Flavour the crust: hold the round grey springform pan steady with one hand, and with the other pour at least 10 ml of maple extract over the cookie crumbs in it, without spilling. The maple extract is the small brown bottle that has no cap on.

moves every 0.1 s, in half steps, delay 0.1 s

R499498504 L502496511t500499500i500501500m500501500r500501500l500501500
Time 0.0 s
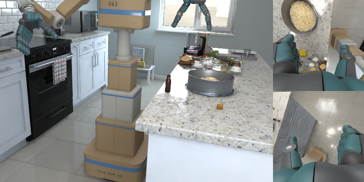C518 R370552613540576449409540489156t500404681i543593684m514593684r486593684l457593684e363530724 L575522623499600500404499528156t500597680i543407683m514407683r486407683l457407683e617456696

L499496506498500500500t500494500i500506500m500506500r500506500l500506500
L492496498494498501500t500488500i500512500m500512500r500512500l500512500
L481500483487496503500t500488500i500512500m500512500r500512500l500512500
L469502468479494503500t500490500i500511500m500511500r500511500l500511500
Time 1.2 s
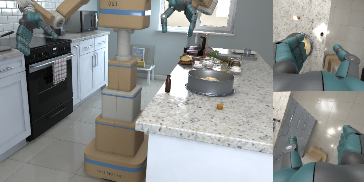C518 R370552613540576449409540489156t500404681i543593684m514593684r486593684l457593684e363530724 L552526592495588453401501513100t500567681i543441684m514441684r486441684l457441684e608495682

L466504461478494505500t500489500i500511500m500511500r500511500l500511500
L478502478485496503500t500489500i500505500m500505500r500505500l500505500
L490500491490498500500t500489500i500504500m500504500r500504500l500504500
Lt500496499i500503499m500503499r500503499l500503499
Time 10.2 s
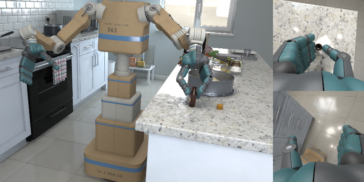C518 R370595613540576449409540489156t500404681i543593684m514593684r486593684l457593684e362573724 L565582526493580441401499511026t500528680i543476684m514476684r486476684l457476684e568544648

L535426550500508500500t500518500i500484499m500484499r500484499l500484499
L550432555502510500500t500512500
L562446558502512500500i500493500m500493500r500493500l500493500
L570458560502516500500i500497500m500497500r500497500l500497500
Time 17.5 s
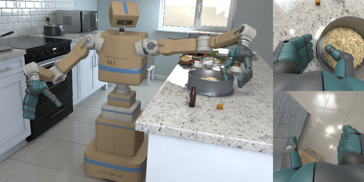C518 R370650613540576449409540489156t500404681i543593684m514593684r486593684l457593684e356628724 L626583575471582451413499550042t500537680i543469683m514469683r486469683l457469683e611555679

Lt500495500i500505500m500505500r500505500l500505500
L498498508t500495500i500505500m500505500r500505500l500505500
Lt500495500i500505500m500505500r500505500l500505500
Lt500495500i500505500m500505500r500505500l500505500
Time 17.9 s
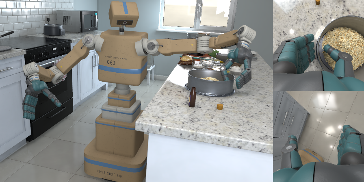C518 R370650613540576449409540489156t500404681i543593684m514593684r486593684l457593684e356628724 L625584574471582451413500550031t500532680i543475683m514475683r486475683l457475683e611555679

Lt500495500i500505500m500505500r500505500l500505500
Lt500495500i500505500m500505500r500505500l500505500
L494496509t500495500i500505500m500505500r500505500l500505500
L491498510t500495500i500505500m500505500r500505500l500505500
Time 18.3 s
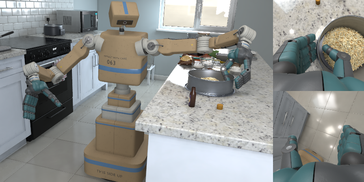C518 R370650613540576449409540489156t500404681i543593684m514593684r486593684l457593684e356628724 L625584574471582451413499550020t500527680i543481683m514481683r486481683l457481683e611555679

Lt500495500i500505500m500505500r500505500l500505500
Lt500495500i500505500m500505500r500505500l500505500
Lt500495500i500505500m500505500r500499500l500505500
Lt500495500i500505500m500505500r500499500l500505500
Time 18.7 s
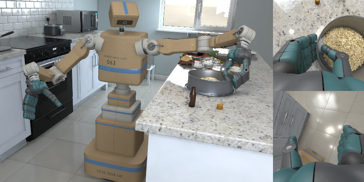C518 R370650613540576449409540489156t500404681i543593684m514593684r486593684l457593684e356628724 L625584575471582451413500550010t500522680i543486684m514486684r486486684l457486684e611554680

Lt500495500i500506500m500501500l500506500
Lt500495500
Lt500495500
Lt500495500
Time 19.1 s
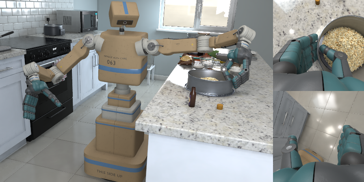C518 R370650613540576449409540489156t500404681i543593684m514593684r486593684l457593684e356628724 L625584575471582451413500550003t500517680i543488684m514488684r486488684l457488684e611554680

Lt500495500
Lt500496498i500503499m500503499r500503499l500503499
Lt500490495i500506497m500506497r500506497l500506497
Lt500484491i500509496m500509496r500509496l500509496
Rt500501500i500499500m500499500r500499500l500499500
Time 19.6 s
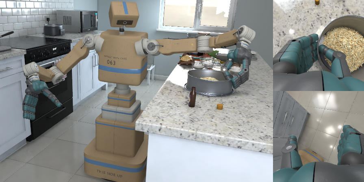C518 R370650613540576449409540489156t500404681i543593684m514593684r486593684l457593684e356628724 L625585575471582451413500550000t500513680i543490683m514490683r486490683l457490683e611554680

R506492499t500507500i500493500m500493500r500493500l500493500 L494496507r500508497
R515486497500500498500t500511500i500488500m500488500r500488500l500488500 L490494506
R531472493502498492500t500511500i500489500m500489500r500489500l500489500 L483496504500502500500t500485493
R548458487503498488500t500510499i500490500m500490500r500490500l500490500 L475496502
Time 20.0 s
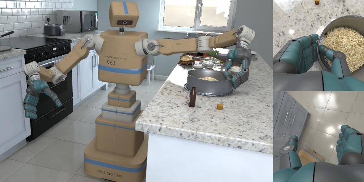C518 R373648613541576449410541489147t500411681i543584684m514584684r486584684l457584684e357628723 L624585574471582451414500550000t500512679i543490683m514490683r486490683l457490683e611554680

R564448481503496486500t500507499i500496500m500496500r500496500l500496500 L466494498500502502500
R575444477504494483500t500502499i500496499m500496499r500496499l500496499 L460494494
R580442476507494479500t500499500i500501500m500501500r500501500l500501500 L453496489500502502500
R580442476508494475500t500505501i500498500m500498500r500498500l500498500 L446494487498504500500
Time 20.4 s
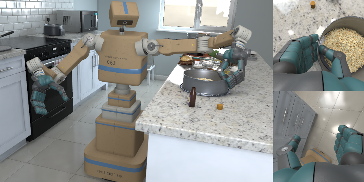C518 R388637608551572453416552488132t500419681i543577684m514577684r486577684l457577684e361627714 L617585572470582451415500552000t500512679i543490683m514490683r486490683l457490683e611555680

R580444474508494475500t500500499i500501500m500501500r500501500l500501500 L442494486
R580446474509494473500t500506501i500497500m500497500r500497500l500497500 L439494487500502502500
R582448475507492471500t500512502i500494501m500494501r500494501l500494501 L442494486
R582450475507492471500t500500499i500500499m500500499r500500499l500500499 L442494486500502502500
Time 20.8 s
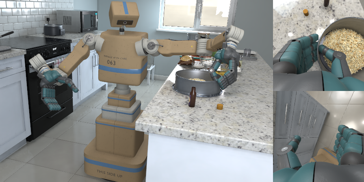C518 R407625602567563461428569489129t500421681i543576684m514576684r486576684l457576684e369624701 L604584567469582452416501555000t500512679i543490683m514490683r486490683l457490683e610559677

R584450475509492471500i500501500m500501500r500501500l500501500 L442494486500504502500
R584450475509492471500 L444494486500504502500
R584452475507494471500t500497499i500501500m500501500r500501500l500501500 L444494484
R584454475507494471500 L444494484500502502500
